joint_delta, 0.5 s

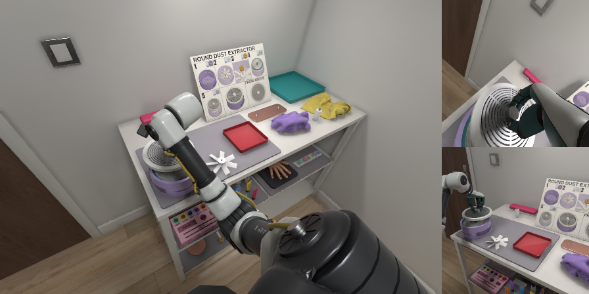R joints 28 18 111 13 -99 11, 526 -320 939, 0 0 -100, 99 -13 0, 22, tips 15 29 124, 24 65 125, 5 65 125, -10 43 56, -22 42 51. Torso joints 321. Base. Head -47 42. Camera 74 -65 1425, 47 -54 -69, -73 -68 4

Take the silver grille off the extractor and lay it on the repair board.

R692463175454628432485t502524492i498489497m500488495r500500500l500500500 B500500500 E501500
